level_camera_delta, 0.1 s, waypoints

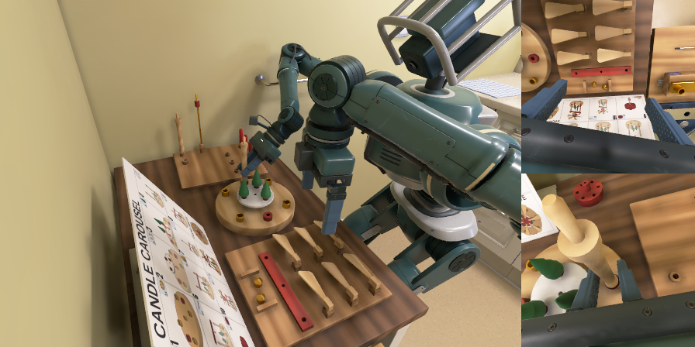R -42 499 769, -67 70 -26, -36 0 93, 26. L 105 325 400, 0 100 0, 15 -1 -99, 110. Base. Camera 1388, 1 55 83, 100 -2 0

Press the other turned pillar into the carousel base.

R515485506499500501500 L500500500501500500500 B500500500
